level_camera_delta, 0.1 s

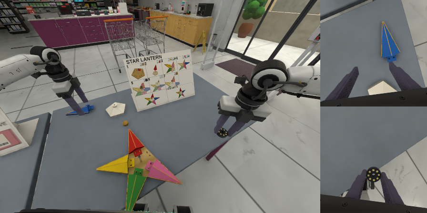R 264 393 238, 0 100 0, 96 0 -27, 42. L -410 408 397, 1 100 -2, -28 2 96, 90. Base. Camera 495, 0 72 70, 100 0 0

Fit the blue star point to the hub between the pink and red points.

R500500500500500500486 L456501534502490501500 B500500500
